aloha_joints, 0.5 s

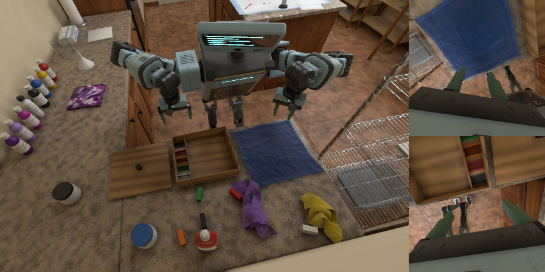R joints 27 122 25 123 128 -88 41, 359 -344 1079, 0 0 -100, 0 -100 0, 110. L joints 144 27 -83 94 114 -105 34, 474 106 1110, 0 -1 -100, -61 -79 0, 50. Torso joints 364. Base. Camera 963 -300 1763, -57 7 -82, 19 98 -5
[2.520, 0.469, -1.457, 1.634, 1.983, -1.834, 0.589, 0.46, 0.470, 2.133, 0.430, 2.153, 2.227, -1.528, 0.709, 1.00, 0.364, 0.000, 0.000, 0.000]

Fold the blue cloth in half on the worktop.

[2.509, 0.552, -1.509, 1.628, 1.953, -1.818, 0.164, 0.46, 0.472, 2.134, 0.432, 2.151, 2.229, -1.531, 0.708, 1.00, 0.363, 0.000, 0.000, 0.000]
